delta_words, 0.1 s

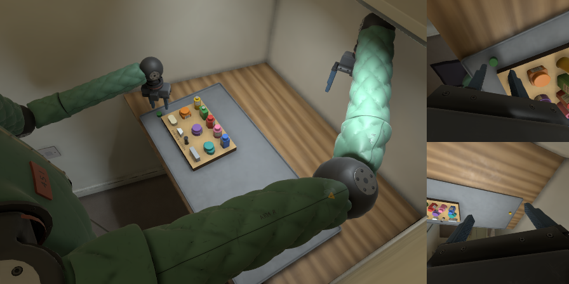R 411 717 678, -11 96 -25, 85 -3 -52, 110. L -238 1010 895, 0 100 0, 99 0 -11, 48. Camera 1085, -1 82 57, 100 1 0

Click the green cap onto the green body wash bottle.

R right 0 L left 10 down 19 away 1 ccw 3
